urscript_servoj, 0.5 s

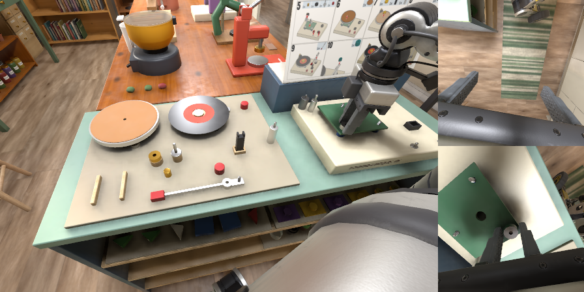R joints 88 111 -87 118 -89 91 140, 249 -493 77, 0 0 -100, -73 68 0, 29. L joints 136 85 -106 125 111 -112 103, 290 350 209, -1 0 -100, -87 50 0, 110. Torso joints 325. Base. Head -32 48. Camera 107 -42 396, 57 -35 -74, -53 -85 0
servoj([1.5355, 1.9379, -1.5207, 2.0561, -1.5503, 1.5842, 2.4378]) # right
rq_move(187) # right
servoj([2.3650, 1.4913, -1.8517, 2.1798, 1.9360, -1.9507, 1.7980]) # left
rq_move(0) # left
set_torso([0.325])
set_base([0.000, 0.000, 0.0000])
set_head([-0.5580, 0.8361])

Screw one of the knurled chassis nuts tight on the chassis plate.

servoj([1.5423, 1.9367, -1.5234, 2.0594, -1.5541, 1.5881, 1.2688]) # right
set_base([0.000, 0.000, 0.0002])
set_head([-0.5551, 0.8363])
